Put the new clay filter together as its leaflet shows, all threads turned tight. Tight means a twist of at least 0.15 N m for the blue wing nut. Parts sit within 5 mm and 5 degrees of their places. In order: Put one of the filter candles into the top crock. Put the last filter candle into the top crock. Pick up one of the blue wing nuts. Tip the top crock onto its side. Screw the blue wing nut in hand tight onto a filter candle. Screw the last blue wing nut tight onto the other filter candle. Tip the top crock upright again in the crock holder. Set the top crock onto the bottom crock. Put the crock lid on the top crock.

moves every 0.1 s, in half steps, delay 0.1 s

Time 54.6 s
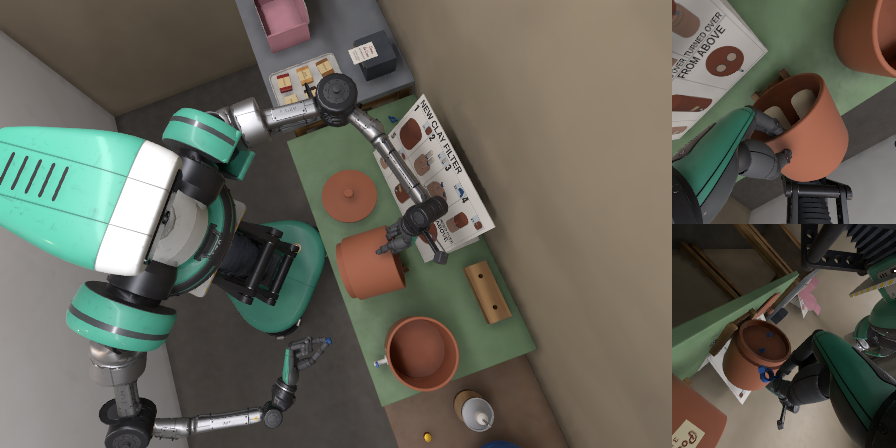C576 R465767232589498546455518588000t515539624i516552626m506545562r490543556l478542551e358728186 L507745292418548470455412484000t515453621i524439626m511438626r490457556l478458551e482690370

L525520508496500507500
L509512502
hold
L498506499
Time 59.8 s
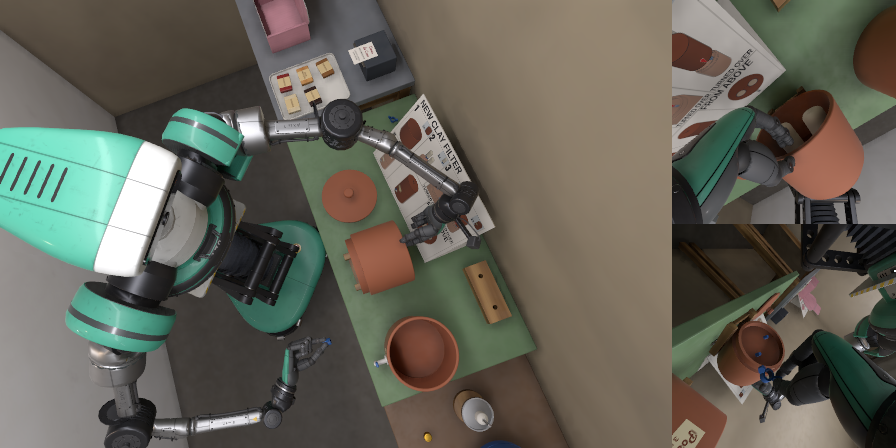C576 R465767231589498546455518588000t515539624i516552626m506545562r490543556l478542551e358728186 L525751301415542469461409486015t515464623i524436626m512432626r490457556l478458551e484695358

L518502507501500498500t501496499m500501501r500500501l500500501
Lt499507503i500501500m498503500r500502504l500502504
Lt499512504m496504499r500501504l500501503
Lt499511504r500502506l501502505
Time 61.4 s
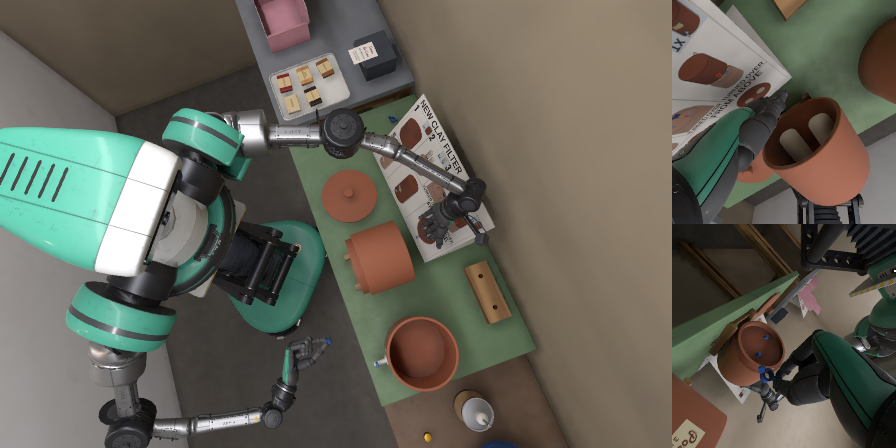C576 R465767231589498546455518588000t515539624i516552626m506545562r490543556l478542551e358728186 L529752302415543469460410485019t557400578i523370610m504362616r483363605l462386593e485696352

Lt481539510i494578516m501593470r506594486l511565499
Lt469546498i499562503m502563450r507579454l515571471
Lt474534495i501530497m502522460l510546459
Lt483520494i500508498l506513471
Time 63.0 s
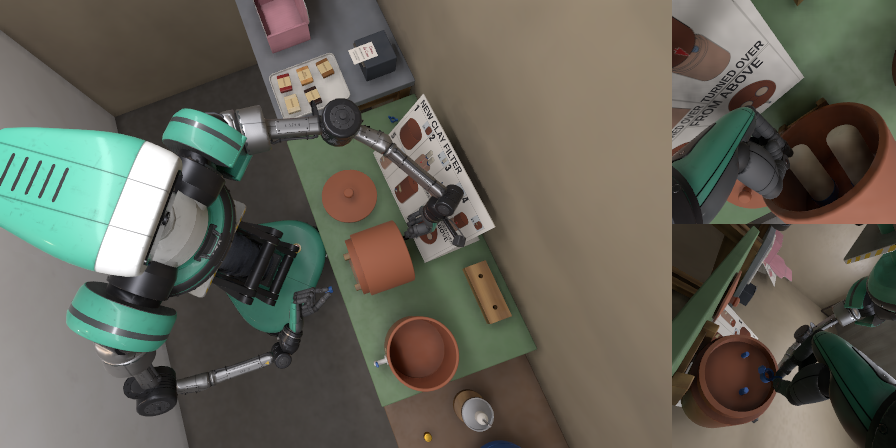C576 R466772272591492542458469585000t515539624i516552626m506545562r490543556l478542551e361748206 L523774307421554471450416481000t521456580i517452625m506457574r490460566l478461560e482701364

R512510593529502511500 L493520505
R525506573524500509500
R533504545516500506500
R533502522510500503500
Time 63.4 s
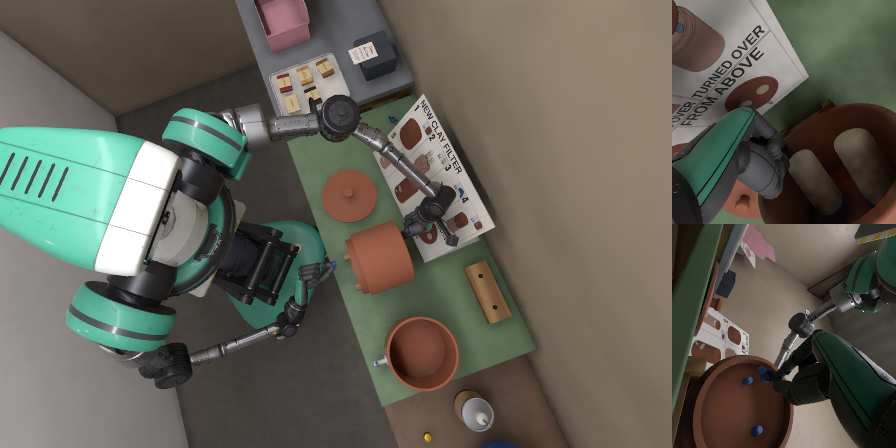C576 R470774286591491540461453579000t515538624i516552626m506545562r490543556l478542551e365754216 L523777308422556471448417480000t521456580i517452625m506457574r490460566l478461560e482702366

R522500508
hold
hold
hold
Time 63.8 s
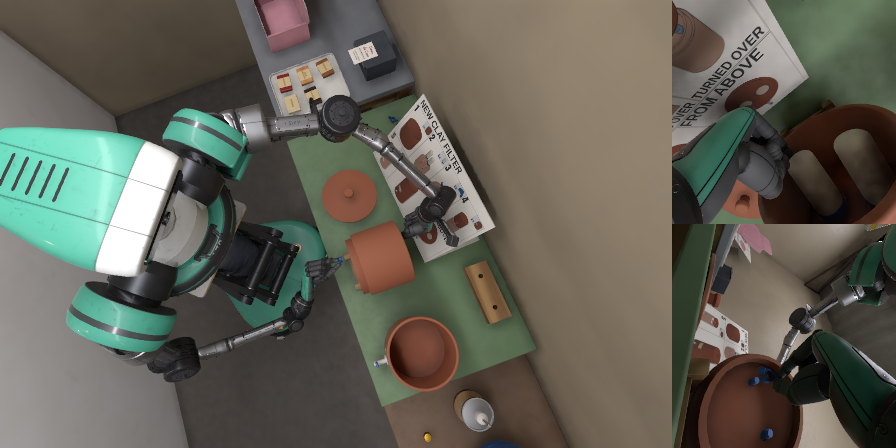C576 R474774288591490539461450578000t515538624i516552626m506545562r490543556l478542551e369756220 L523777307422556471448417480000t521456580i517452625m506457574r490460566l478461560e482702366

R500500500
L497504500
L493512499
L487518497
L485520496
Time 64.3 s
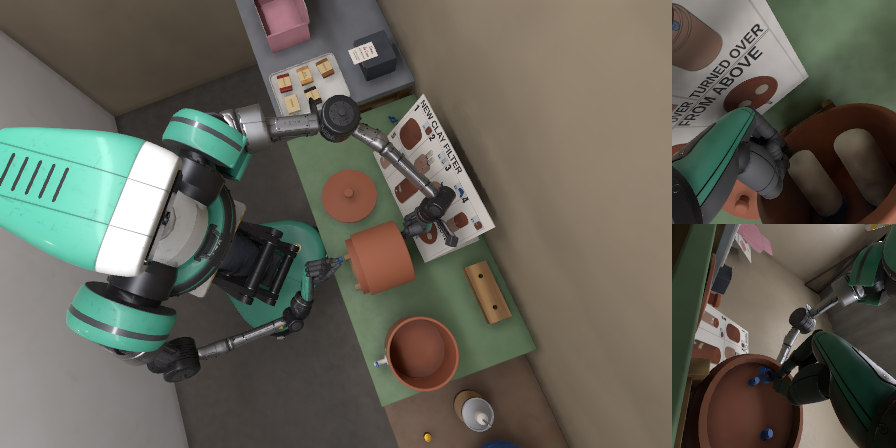C576 R474774288591490539461450578000t515538624i516552626m506545562r490543556l478542551e369756220 L522778307422556471448417480000t521456580i517452625m506457574r490460566l478461560e482703366

L485518496
L487512497
hold
hold
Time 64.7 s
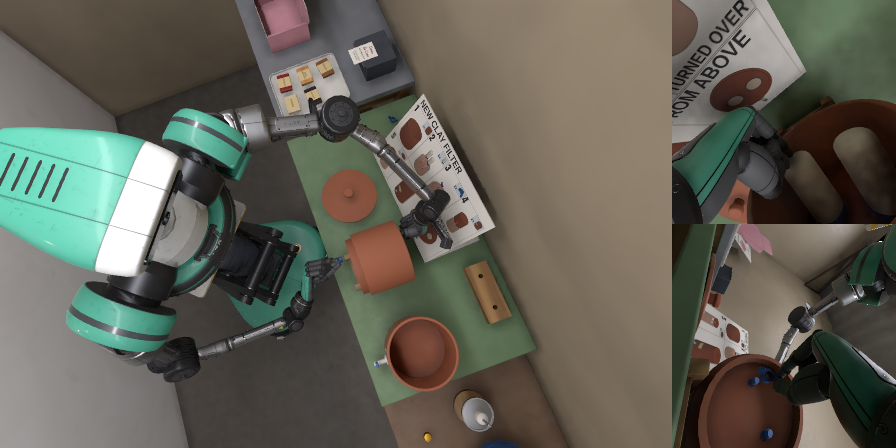C576 R474774288591490539461450578000t515538624i516552626m506545562r490543556l478542551e369756220 L519781307422556471448417480000t521456580i517452625m506457574r490460566l478461560e481704367

L500496500
L498490499
L497486497
L496484499
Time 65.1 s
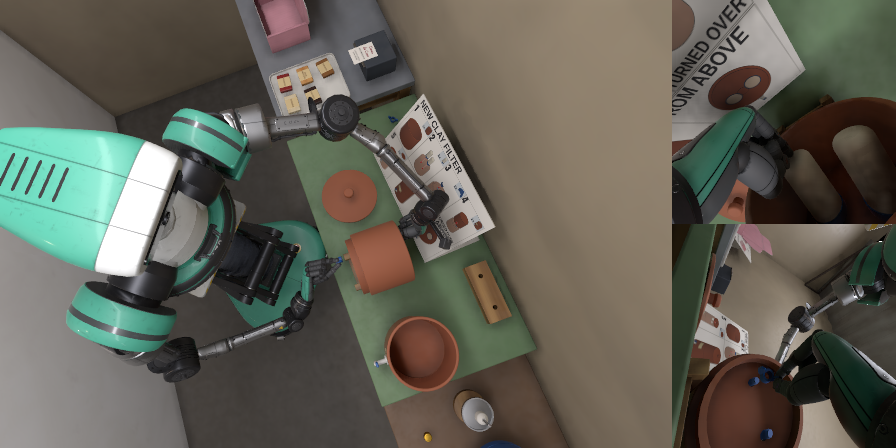C576 R474774288591490539461450578000t515538624i516552626m506545562r490543556l478542551e369756220 L519780306422556471448417480000t521456580i517452625m506457574r490460566l478461560e481703368

L496484499i500501500
L497482497
L497484497i500503499
L497484497
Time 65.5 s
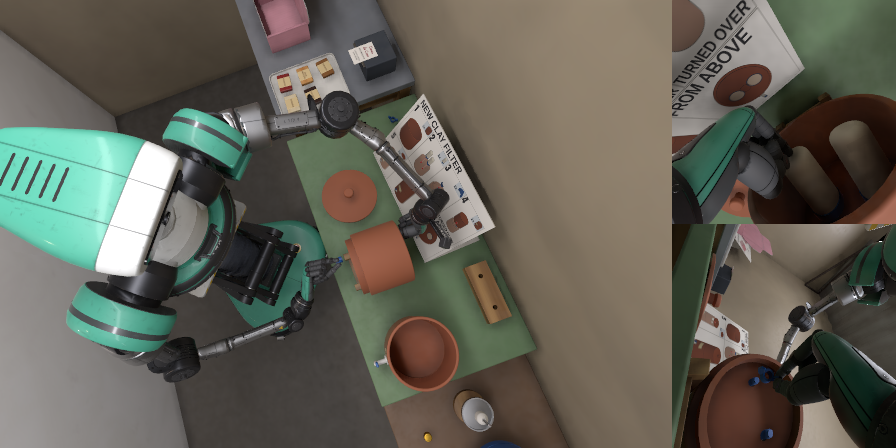C576 R474774288591490539461450578000t515538624i516552626m506545562r490543556l478542551e369756220 L518778306422556471448417480000t521456580i517451625m506457574r490460566l478461560e481702369

L497486497
hold
hold
hold
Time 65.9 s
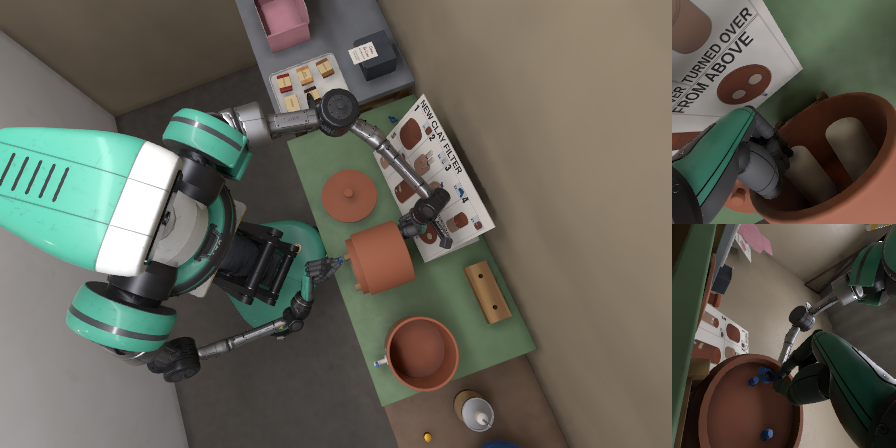C576 R474774288591490539461450578000t515538624i516552626m506545562r490543556l478542551e369756220 L518775306422556471448417480000t521456580i517452625m506457574r490460566l478461560e481701369

R504498501499500502500
R509498505 Li500502499
R515498507499500504500 L497500500
R515498510t502511496
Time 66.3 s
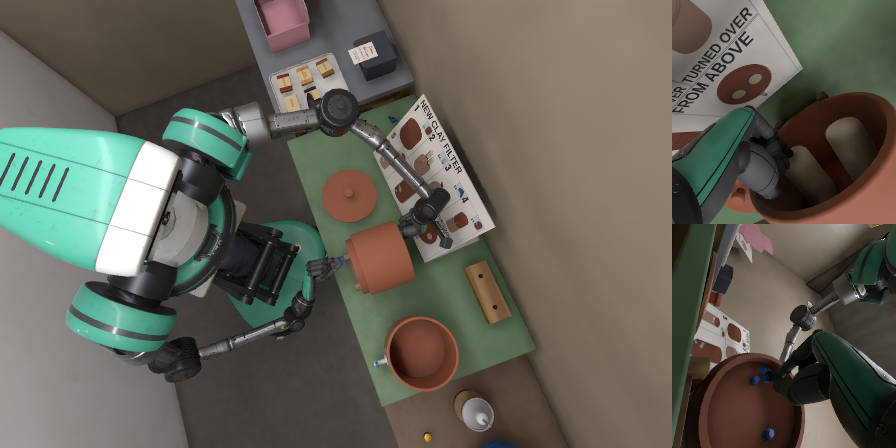C576 R475774289592492539462450578000t515538624i516552626m506545562r490543556l478542551e370756220 L518775306422556471448417480000t521456580i517453624m506457574r490460566l478461560e481701369

R516496508499500504500
R516498508
R513498506 Li500499500
R509500505 Li500501500
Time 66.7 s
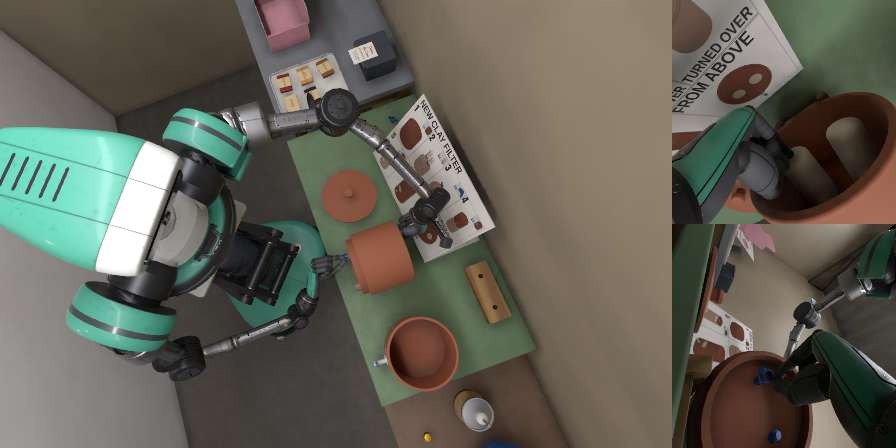C576 R479774290592494539463450578000t515539624i516552626m506545562r490543556l478542551e372756221 L518775306422556471448417480000t521456580i517454624m506457574r490460566l478461560e481701369

R506500502 Li500499500
hold
Li500499500
R498498499 Li499498501
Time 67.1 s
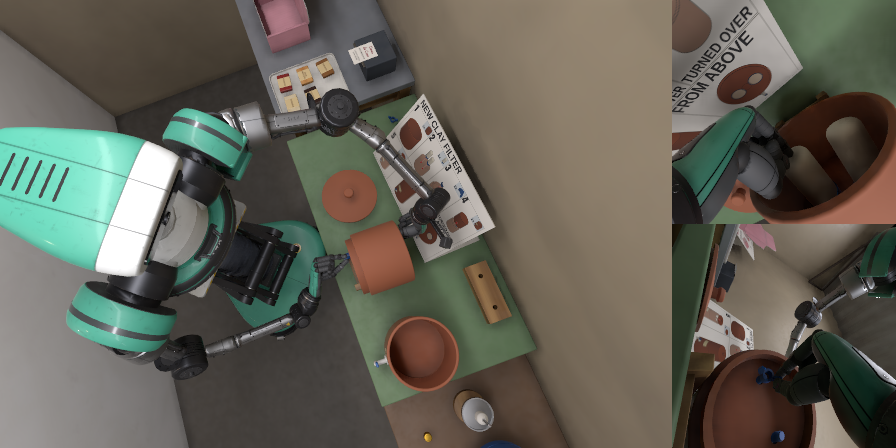C576 R480774291592494539463450578000t515539624i516552626m506545562r490543556l478542551e374757222 L518775306422556471448417480000t521456580i517451624m506457574r490460566l478461560e481701369

Li499497501
L496498499
R502498501499500502500 Li501504499
R503498500 L498498499i501504499
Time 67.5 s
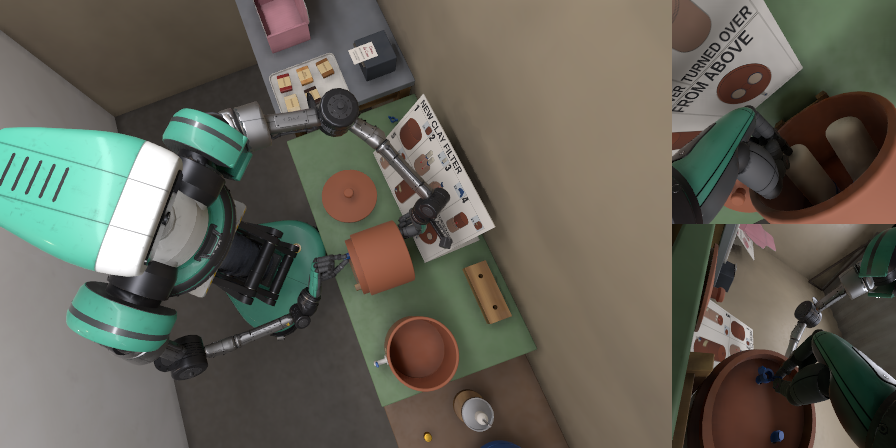C576 R480774291592494539463450578000t515539624i516552626m506545562r490543556l478542551e374756222 L518775306422556471448417480000t521456580i517449625m506457574r490460566l478461560e481701370

R504498501 Li501505499
L497500497
R503498503 Li500504499
Li500504498
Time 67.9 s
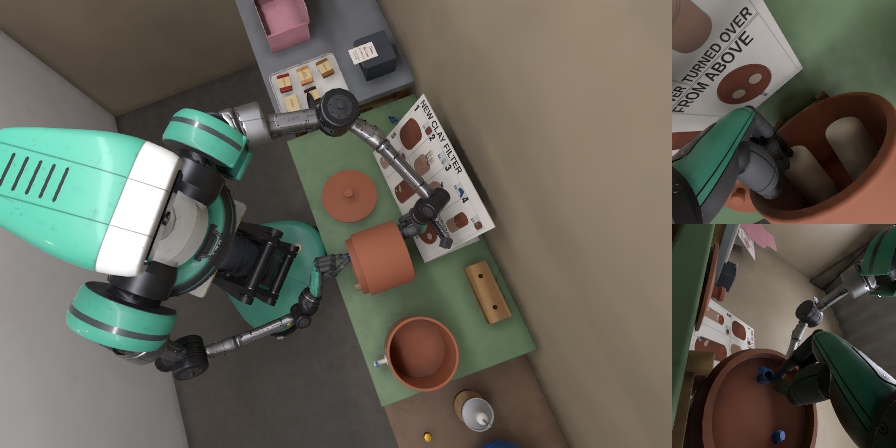C576 R480774291592495539463450579000t515539624i516552626m506545562r490543556l478542551e375756222 L518775306422556471448417480000t521456580i517452625m506457574r490460566l478461560e481701369

R504500501
R504500501 Li500502499
Li500501500
R502498501
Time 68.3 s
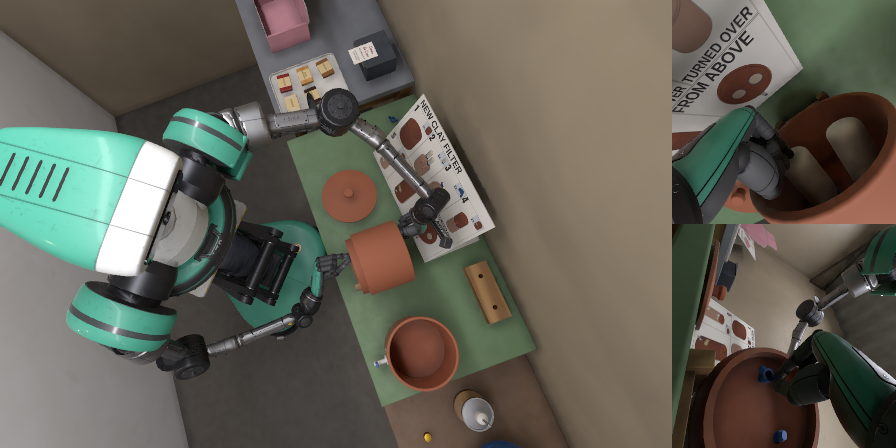C576 R482774291592495539463450579000t515539624i516552626m506545562r490543556l478542551e375757222 L518775306422556471448417480000t521456580i518454624m506457574r490460566l478461560e481701369

R504500501
Li500501500
hold
hold
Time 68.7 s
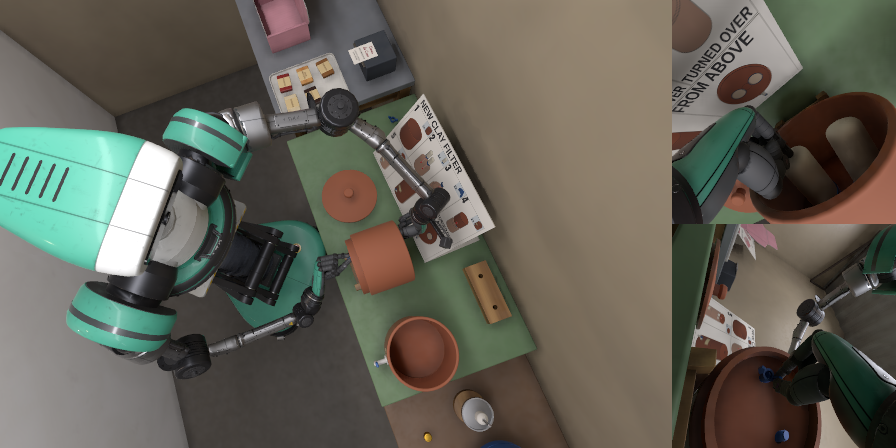C576 R482774291592495539463450579000t515539624i516552626m506545562r490543556l478542551e376757222 L518775306422556471448417480000t521456580i517453624m506457574r490460566l478461560e481701369

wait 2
R497498500 Li500500499
hold
Li500499500
R498498499
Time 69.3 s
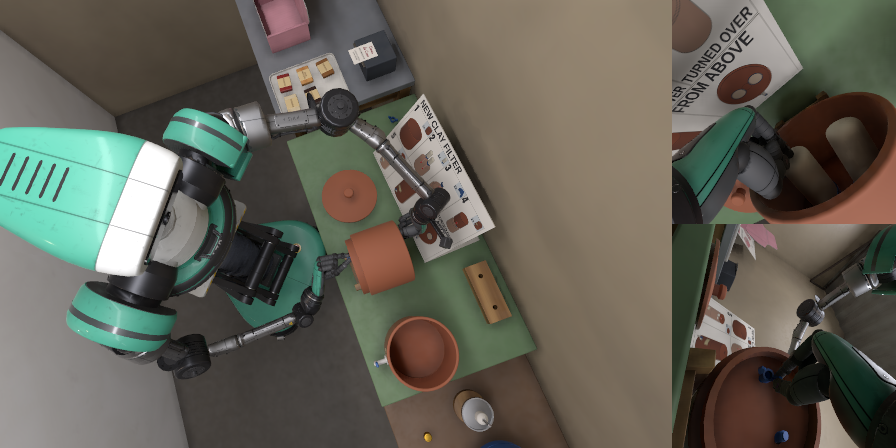C576 R482774292592495539463450579000t515539624i516552626m506545562r490543556l478542551e376757222 L518775306422556471448417480000t521456580i517454624m506457574r490460566l478461560e481701369

hold
hold
hold
R500500500501498498500
R503500500 Li499498500
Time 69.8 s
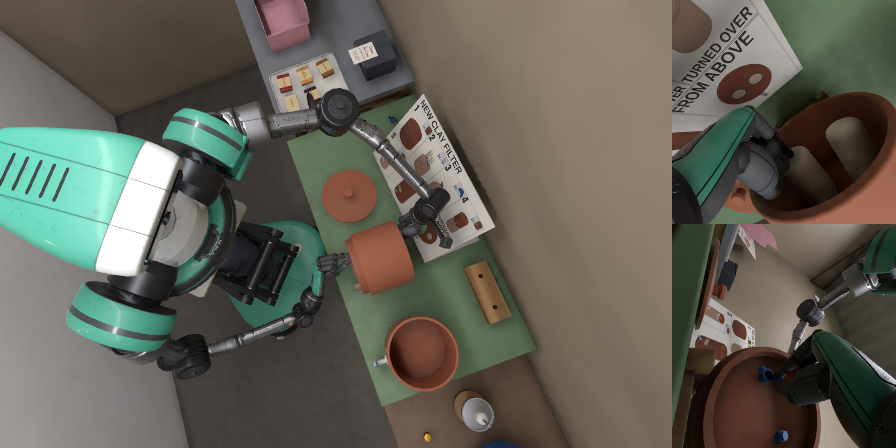C576 R482774291592495539463450579000t515538624i516552626m506545562r490543556l478542551e376757222 L518775306422556471448417480000t521456580i518454624m506457574r490460566l478461560e481701369

R504500501
R506498502
R506498502 Li499497501
R504498501
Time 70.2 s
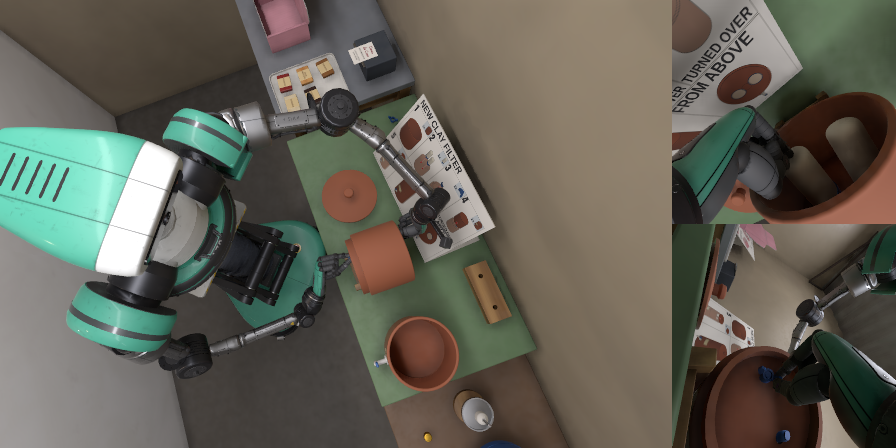C576 R483774292591494540462450578000t515538624i516552626m506545562r490543556l478542551e377757223 L518775306422556471448417480000t521456580i517453624m506457574r490460566l478461560e481701369

R504498501 Li499497500
Li500500499
hold
R502500501
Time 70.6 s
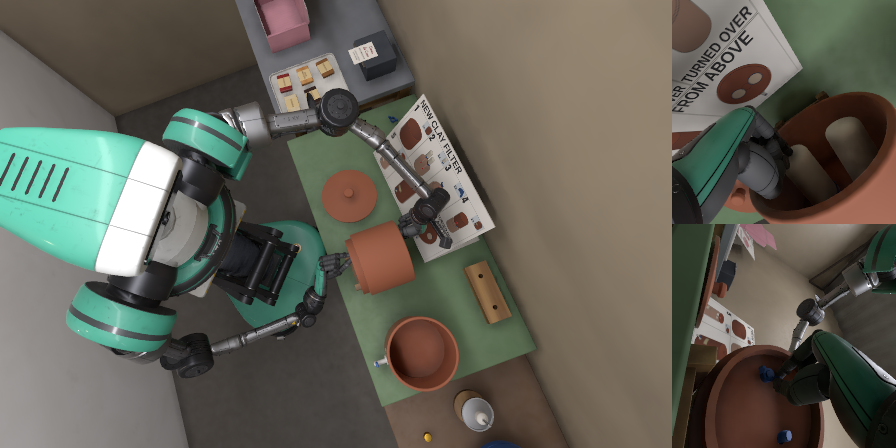C576 R484774292591494540462450578000t515539624i516552626m506545562r490543556l478542551e378757223 L518775306422556471448417480000t521456580i517450625m506457574r490460566l478461560e481701369

hold
Li500499500
hold
Rt501505499i501494498 Li499498500
Rt501500500i500499500
Rt500499500i500501500 Li499498500
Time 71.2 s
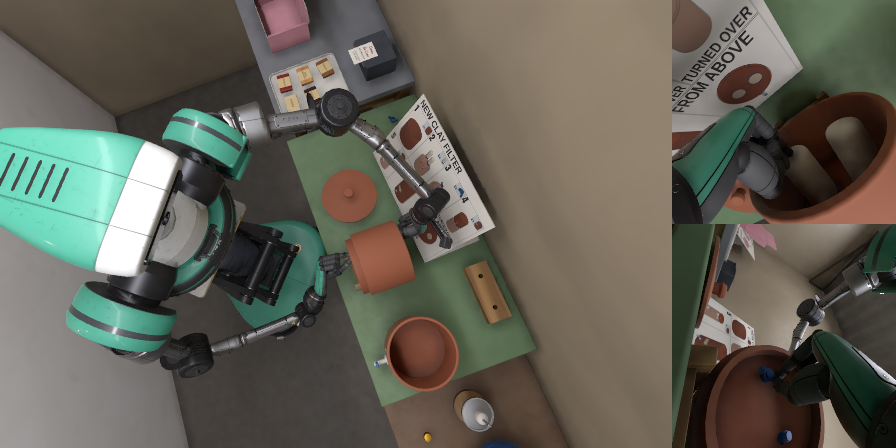C576 R484774292591494540462450578000t515539624i516553626m506545562r490543556l478542551e378757223 L518775306423556471448417480000t521456580i517451625m506457574r490460566l478461560e481701369

R504498501t500498500i500501500 Li499498500
Rt500498500i500502500 Li499497500
Rt500498500i499504500
Rt500492499i498515499m500499504r500498504l501498502
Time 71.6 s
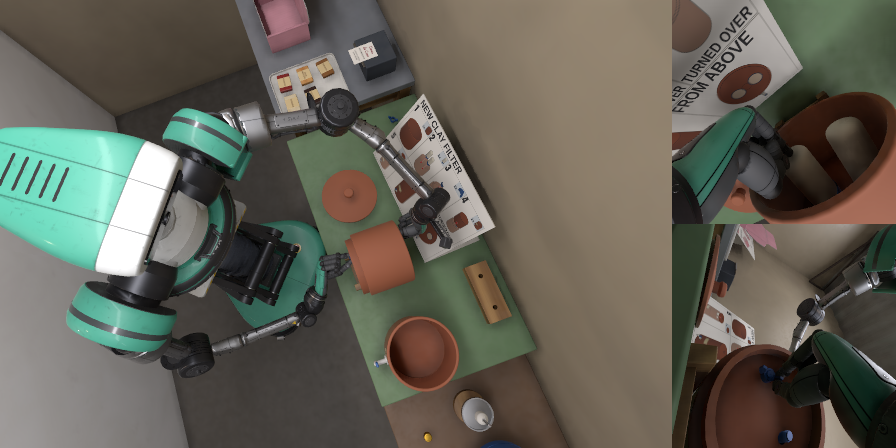C576 R484774292591494540462450578000t515535624i517552626m506545562r490543556l478542551e379757223 L518775306422556471448417480000t521456580i517451625m506457574r490460566l478461560e481701369

Rt500484499i498523497m500499506l500499503 Li499497500
Rt500482500i499519497r500498507l501498506 Li499496500
Rt500482501i500519500m500500503r500500504
Rt500487501i500513502m500500506r500500504l500500503
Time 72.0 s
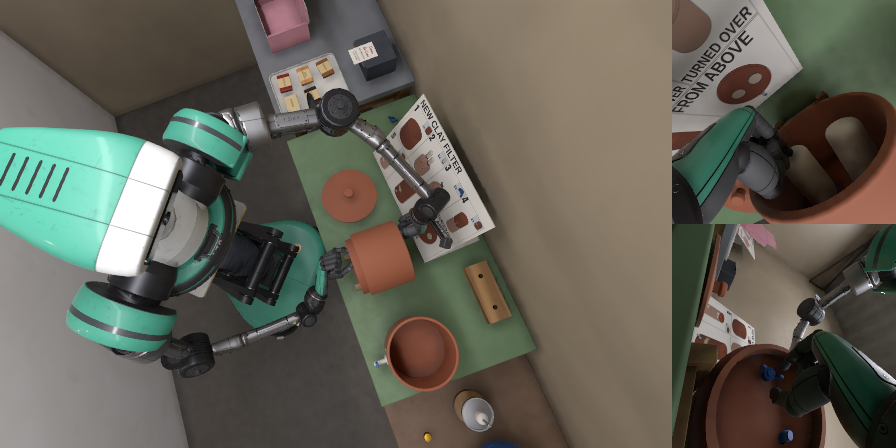C576 R484774292591494540462450578020t515522624i515571624m507544568r490541560l478540554e379757223 L518775306422556471448417480000t521456580i517451625m506457574r490460566l478461560e481701369

Rt500493500i500508501r500500502l500500502
Rr500500502l500500502
Rm500500502r500500502
hold
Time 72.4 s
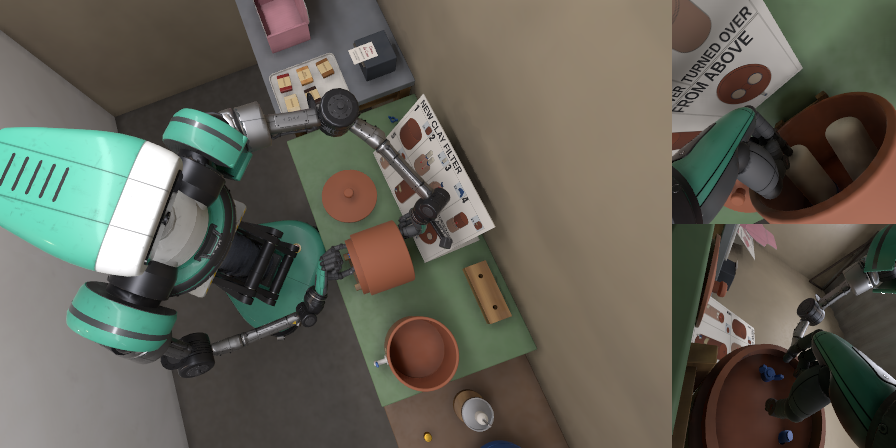C576 R484774292591494540462450578038t515510624i515583625m506543574r490541565l478539559e379757223 L518775306422556471448417480000t521456580i517450625m506457574r490460566l478461560e481701369

Rr500499501
Li499496500
R497500500
R494500498
R488500495
R484498494
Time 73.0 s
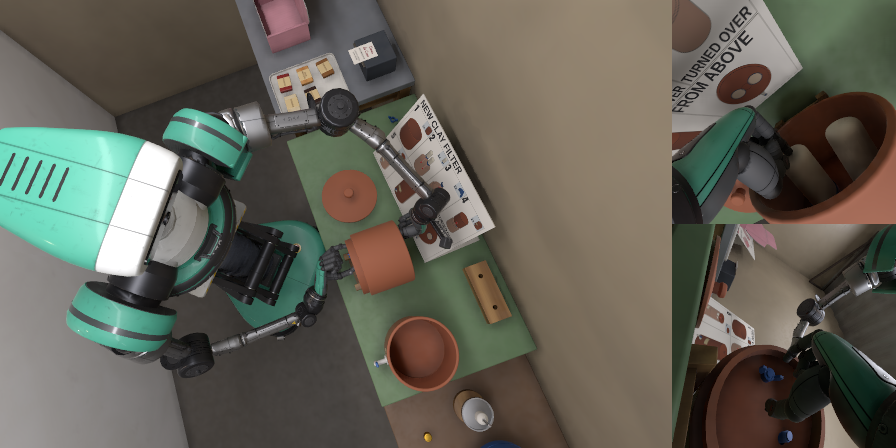C576 R484774292591494540462450578039t515510624i515583625m507543574r490540566l478539559e378757223 L518775306422556471448417480000t521456580i517449625m506457574r490460566l478461560e481701369

R479498493
R484498492500502500500
R488502490499504502500
R495502488498508506500 Li499498500
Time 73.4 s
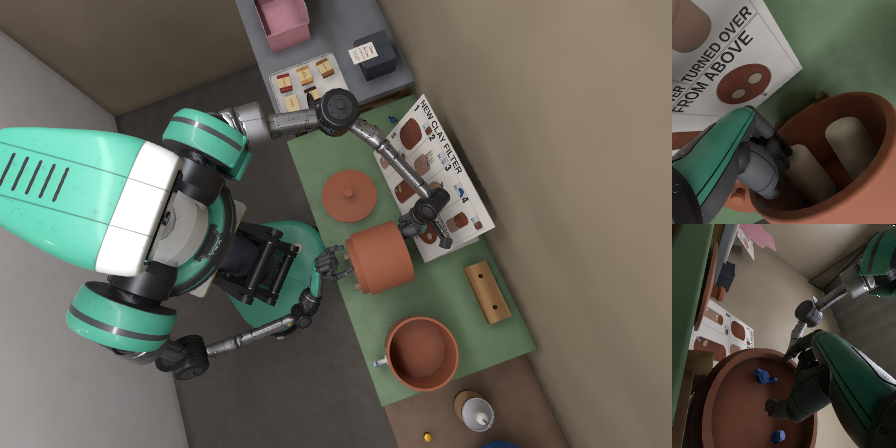C576 R480774290592495539464450579039t515510624i515583625m507543574r490540566l478539559e374756221 L518775306422556471448417480000t521456580i517449625m506457574r490460566l478461560e481701369

R496502486496514507500
R494504485498516509500
R494504485498516509500
R494504485497516510500
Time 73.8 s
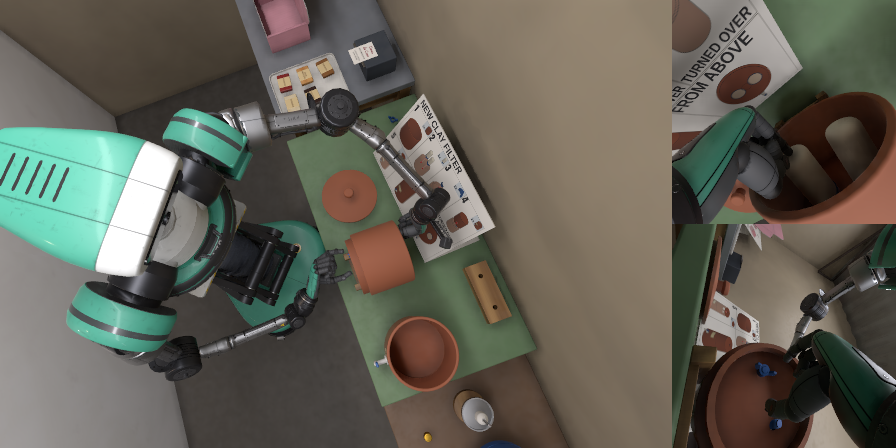C576 R480775287595501530474450583039t515510624i515583625m507543574r490540566l478539559e368756221 L518775306422556471448417480000t521456580i517449625m506457574r490460566l478461560e481701369

R496502483497516510500
R494504485497516510500
R494504485496516507500
R496504486496514507500
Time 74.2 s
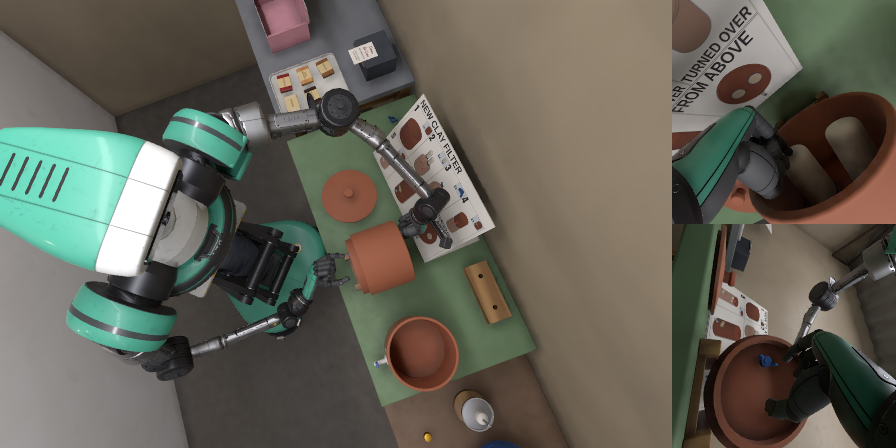C576 R479776284598508519487451586039t515510624i515583625m507543574r490540566l478539559e363756221 L518775306422556471448417480000t521456580i517449625m506457574r490460566l478461560e481701369

R496502489498510506500
R498500493499508504500
R498500496
hold
